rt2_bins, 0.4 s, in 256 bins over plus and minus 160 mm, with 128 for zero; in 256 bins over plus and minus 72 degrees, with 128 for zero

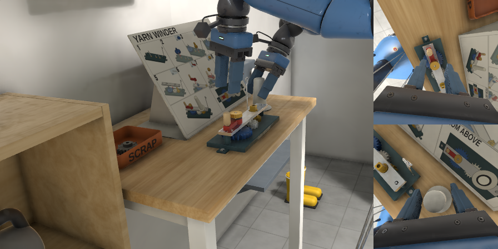R 502 -127 56, 33 45 -83, 81 -58 0, 62. L 458 151 149, 13 -1 -99, 87 -48 12, 41. Base. Camera 79 903 357, 52 -79 -33, -85 -53 -8

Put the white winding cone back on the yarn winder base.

0 128 128 121 128 128 128 195 133 193 144 123 98 150 144 128 128 128
